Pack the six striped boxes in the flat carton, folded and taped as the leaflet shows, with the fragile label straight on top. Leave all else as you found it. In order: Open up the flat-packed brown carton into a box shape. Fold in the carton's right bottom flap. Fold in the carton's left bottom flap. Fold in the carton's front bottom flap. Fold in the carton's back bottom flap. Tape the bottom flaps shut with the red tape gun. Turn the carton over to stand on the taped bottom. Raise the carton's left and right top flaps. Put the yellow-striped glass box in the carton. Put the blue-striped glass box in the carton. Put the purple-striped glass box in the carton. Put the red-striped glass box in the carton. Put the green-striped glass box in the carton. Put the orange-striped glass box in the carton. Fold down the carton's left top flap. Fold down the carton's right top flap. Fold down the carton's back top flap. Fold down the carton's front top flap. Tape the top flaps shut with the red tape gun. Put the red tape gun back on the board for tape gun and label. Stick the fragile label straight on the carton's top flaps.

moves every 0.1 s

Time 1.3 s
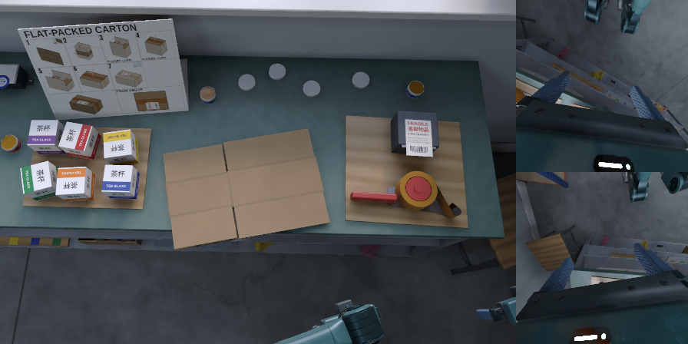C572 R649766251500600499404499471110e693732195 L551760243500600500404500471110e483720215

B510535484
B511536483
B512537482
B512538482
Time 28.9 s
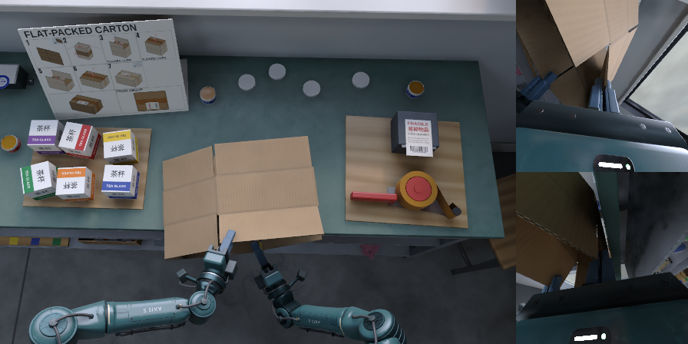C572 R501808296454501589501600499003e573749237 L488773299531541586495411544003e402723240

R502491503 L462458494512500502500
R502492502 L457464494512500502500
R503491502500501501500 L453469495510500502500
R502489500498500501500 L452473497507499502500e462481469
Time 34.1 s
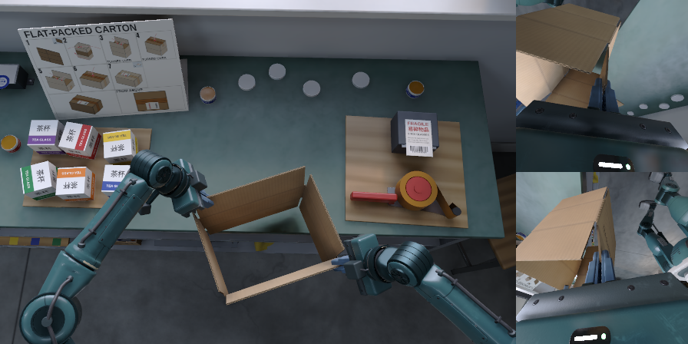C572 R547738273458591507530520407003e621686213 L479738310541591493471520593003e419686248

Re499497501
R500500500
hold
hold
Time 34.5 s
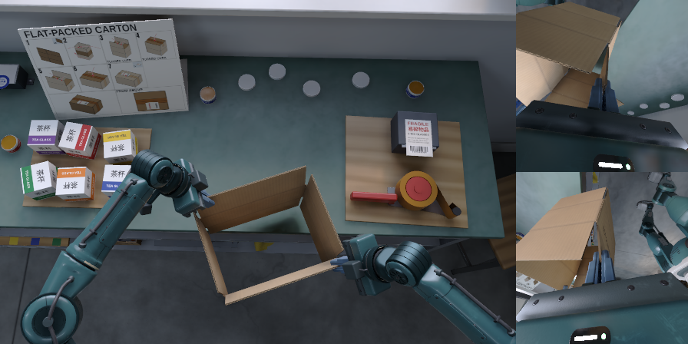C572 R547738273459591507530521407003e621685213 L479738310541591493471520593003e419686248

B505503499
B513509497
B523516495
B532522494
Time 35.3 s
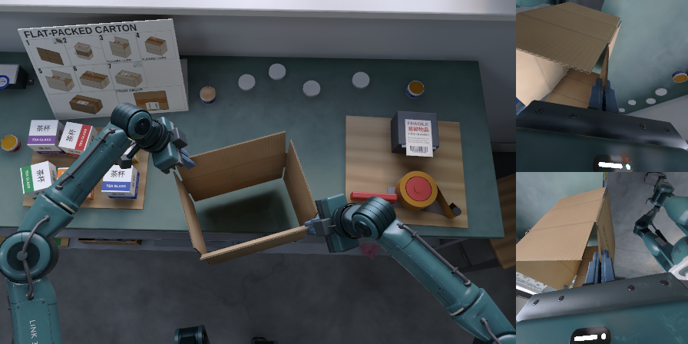C572 R533738297459591508526521406003e605685232 L466738337541591492474520594003e405686274

B551534490
B550533490
B546531490
B540527491
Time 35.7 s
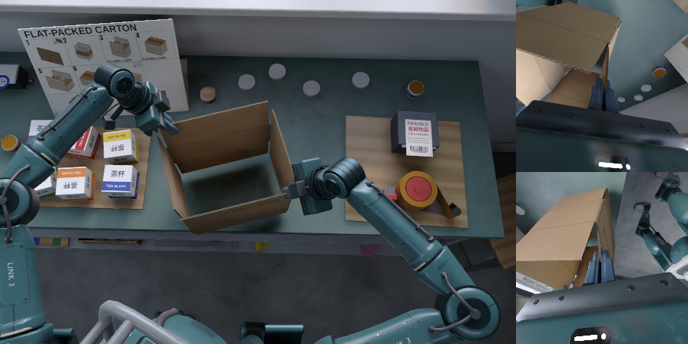C572 R521738316459591509523520405003e592685249 L455738358541591490477521595003e393686297

B533523493
B525517495
B516511497
B507504498
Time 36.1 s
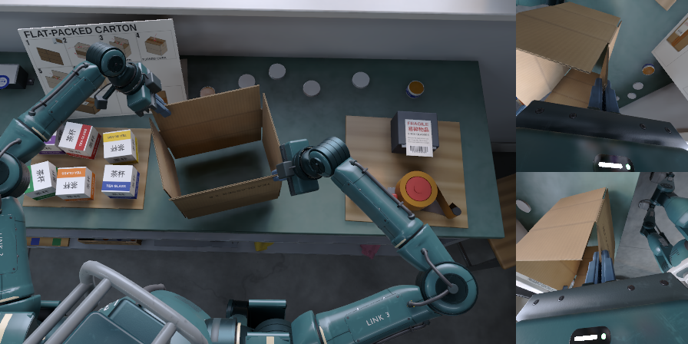C572 R516738325459591510522520405003e584685258 L451738368541591490478521595003e387686310

hold
hold
hold
hold
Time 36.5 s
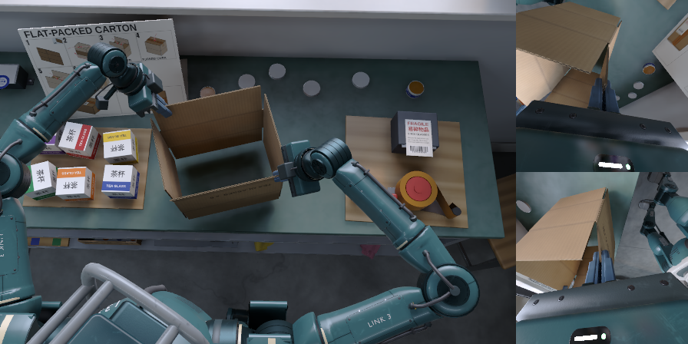C572 R517738324459591510522521405003e585685258 L452738367541591490479520596003e387686310

hold
hold
hold
R500501500500500500500 L500502500500500500500
R500503500 L500504500
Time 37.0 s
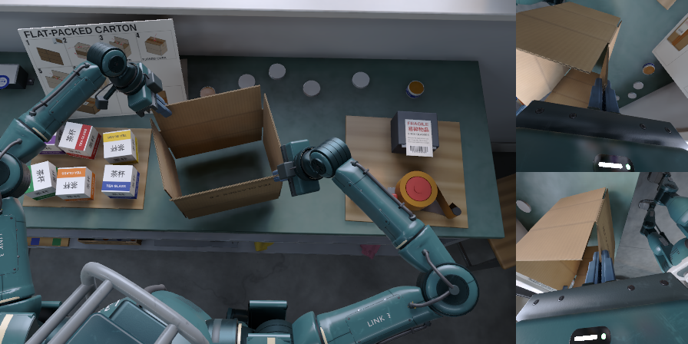C572 R517738324459591510522520405003e585685259 L452738367541591490478520595003e387686310

R499506499 L500507499
R499509499 L501508499
R500510499 L501510498
R500510499500501500500 L501510498
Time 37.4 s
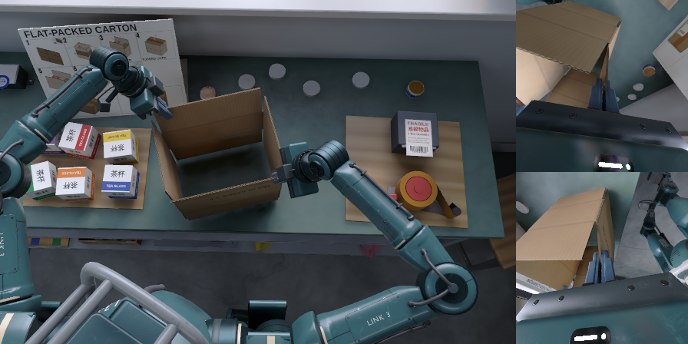C572 R516741324459591510523520405003e585686259 L452741367541591490478520595003e387687311

R499507499 L500508499
R499504500 L500504499
R500502500
L500503500
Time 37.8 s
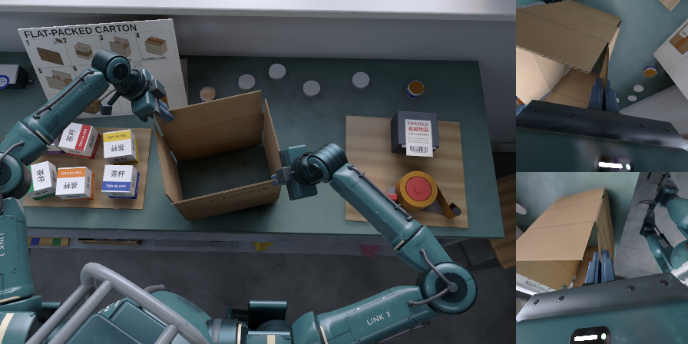C572 R516744323459591510523520405003e585687259 L452743366541591490478520595003e386688311

hold
hold
R500501501501501500527 L500503500500500500527
hold
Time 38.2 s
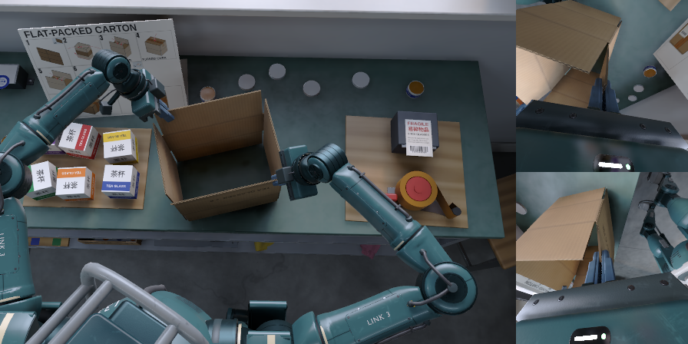C572 R516744324459591510522521405007e585687259 L452743366541591490478520595003e387688311

R500501501500501500500
R500500500
hold
hold
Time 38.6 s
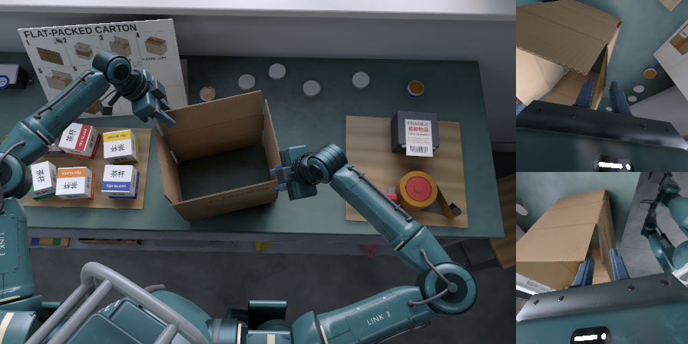C572 R516744324459591511521521405030e585687259 L452744366541591490478520595030e386689311

R500499500 L500498500
R500492500 L500492500
R500483500 L500483500
R500474501 L500474500500498500500
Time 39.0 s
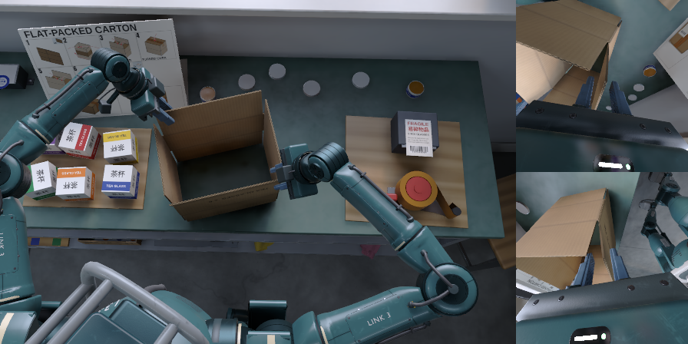C572 R516741324459591511521521405030e585686258 L452740366541591490478520595030e386687311

R500469503500500501500 L501468499500496501500e501481496
R501473508499499502500 L501473496500492502500e496481495
R502481512499499502500 L501481494500487502500e491481494
R502489515499499503500 L501490494500484502500
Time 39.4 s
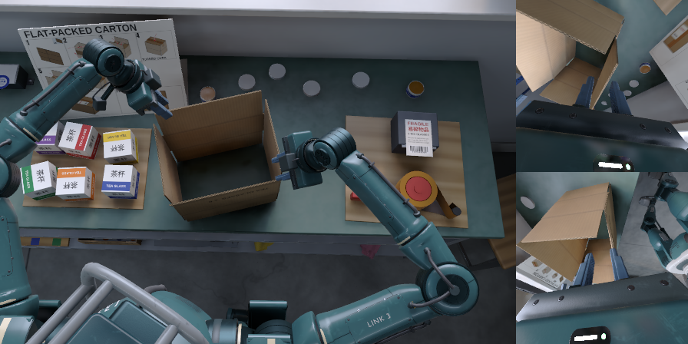C572 R517731326458590510521520404030e584683260 L453730365540592494469520593030e385680309

R502492516499499503500 L501494494500482503500
R502494516499500503500e494494510 L502495494500482503500
R502495516499500503500 L501494494500482504500
R503495517499499503500 L501494493500481504500
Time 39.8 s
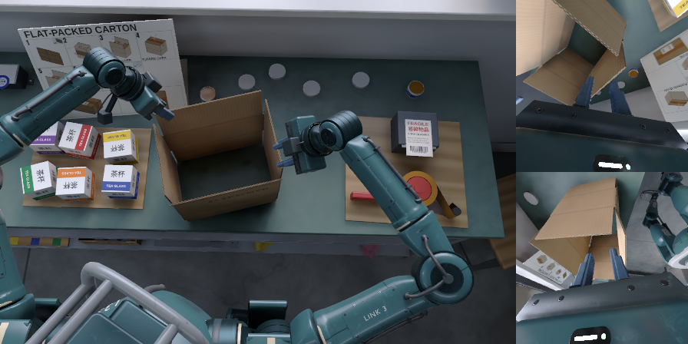C572 R517727334453588508521520404030e581681264 L453727362535593504443518580030e382673306

R503495516499499503500 L501495493500481503500e499481492
R503494517499500503500 L501495493500481503500
R502494516499500503500 L500494492500482503500
R502496516499499503500 L501496492500482503500
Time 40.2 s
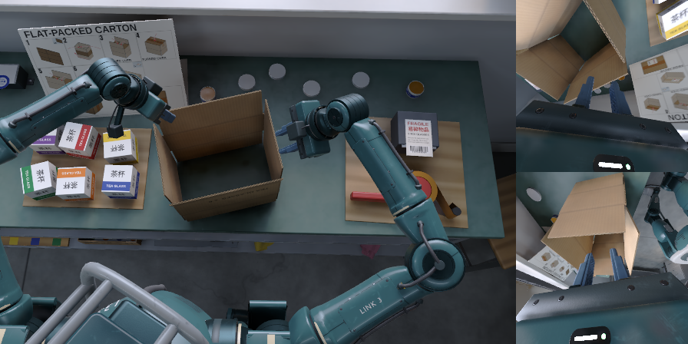C572 R518725340450586506521519404030e578681269 L454725360530595512424515564030e382665302

R503498517500499503500 L500498493500481504500
R503500517499499503500 L501500493500481504500
R503501517499500503500 L501501493500482503500e510484492
R502502517499500503500 L500502492500482503500
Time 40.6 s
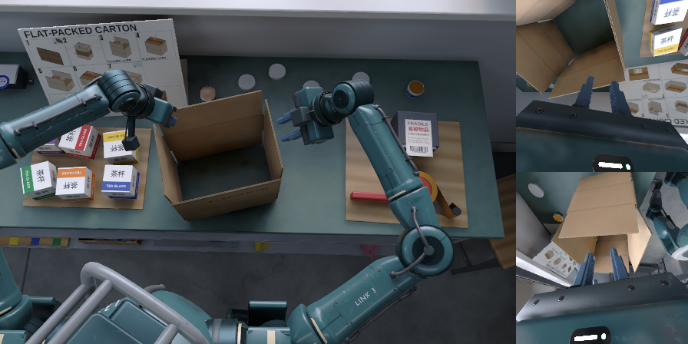C572 R520724347446584504522518404030e575681275 L454724356520596519409511541030e385659299

R502502516499500503500 L500502492500481503500
R503502516499499503500e490501514 L500502492500481504500
R503503517499499503500e489501514 L500502492500482504500
R502503517499500503500e489503514 L500502492500482503500
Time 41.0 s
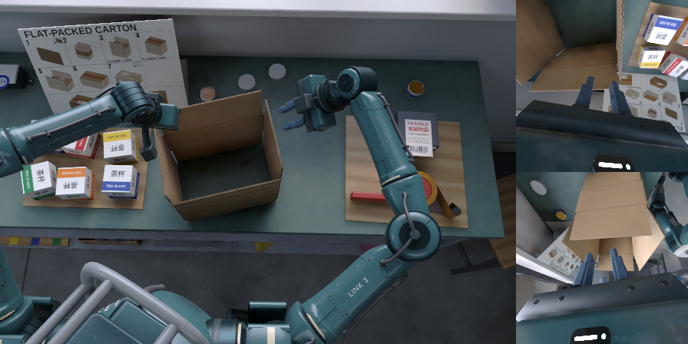C572 R521725355442581502522518404030e571682281 L454725352508597523401506511030e391654297

R502503516499500503500e489503513 L500502492501482503500
R503502515500500503500 L500502491501482503500e510498499
R503502514500499503500 L501502492500484503500
R501501512 L500502494499488502500
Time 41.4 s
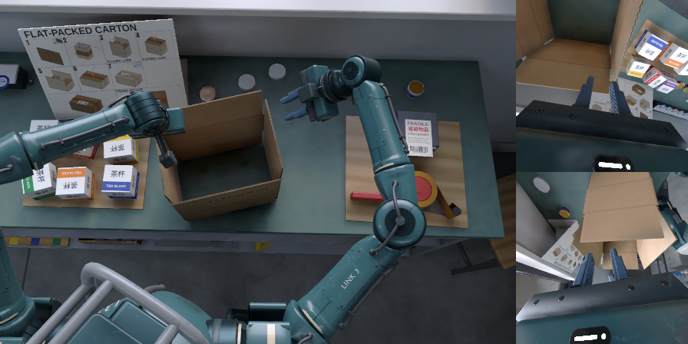C572 R522726362438578501522518404030e566684287 L454726349498597524401502485030e395652295

R501502508499500501500 L500501497500492502500
L500500498
L501500499500499500500
hold
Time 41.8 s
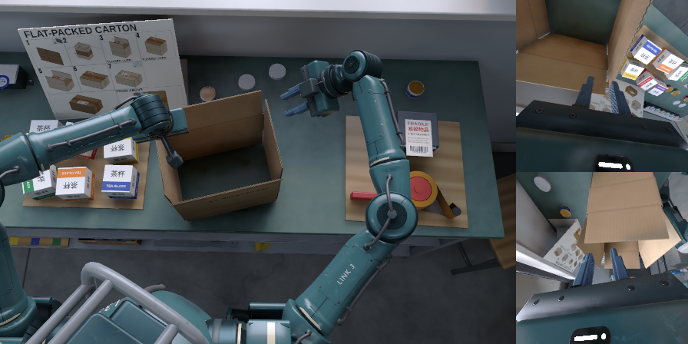C572 R522726364437578500521517404030e564685289 L454727348495597524402500478030e397651295

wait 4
R499500499
hold
hold
hold
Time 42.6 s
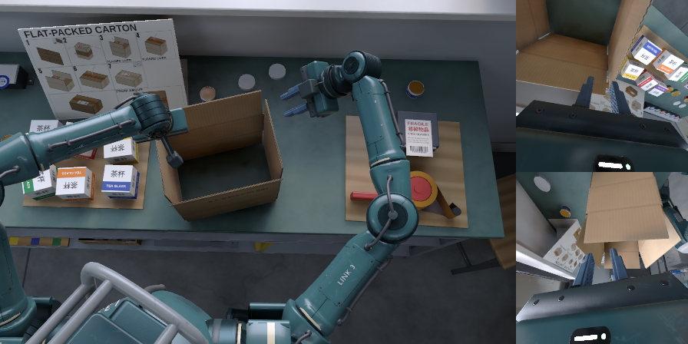C572 R522726363437578500521517404030e564685288 L454727348495597524402500478030e397651295

R500503500500500500470 L499503500500500500540
R499507500 L499506499500500500540
R498514500 L499510499500500500540
R497518500500499500500 L499514499500499500540
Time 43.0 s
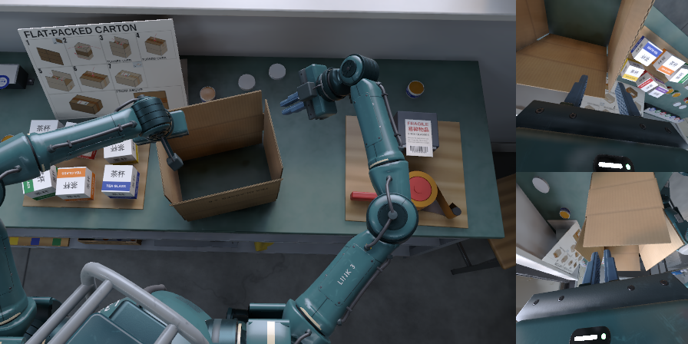C572 R521729363437578500521517404009e565686288 L454729347495597524402500478051e397652296

R497521500 L498517498500499500540
R496523500 L498519497500500500540e496510508
R497523500 L498519498500500500540e496511509
R496522499 L499518498500499500532e499509506
